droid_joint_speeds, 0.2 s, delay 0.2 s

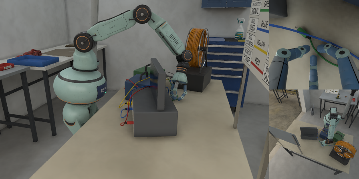R joints -11 54 80 147 -56 136, 541 -3 17, -9 -46 -89, 20 86 -47, 20, tips 0 -19 146, 16 7 146, -16 7 146. Torso joints 297. Base. Camera 627 -1192 493, -26 90 -34, 96 27 0

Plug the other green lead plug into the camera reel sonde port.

[0.00, 0.00, 0.00, 0.00, 0.00, 0.00, 0.96, 0.000, 0.020, 0.000, -0.014, -0.009, 0.000, 0.017, -0.008, 0.000, 0.000, 0.000, 0.000, 0.00]
